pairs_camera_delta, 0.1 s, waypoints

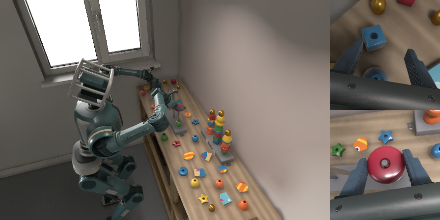R 92 -21 1549, 65 36 67, 42 56 -71, 54. L -65 -241 2038, 49 22 84, 74 40 -54, 66. Base. Camera 1166, -3 -78 -63

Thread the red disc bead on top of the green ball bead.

R: position x=+0 y=+39 z=+31 rotation rx=+0.1 ry=+0.0 rz=+0.3 grip=-9 | L: position x=+0 y=+0 z=+0 rotation rx=+0.0 ry=+0.2 rz=+0.5 | base forward=+0 left=+1 turn_left=+0.0
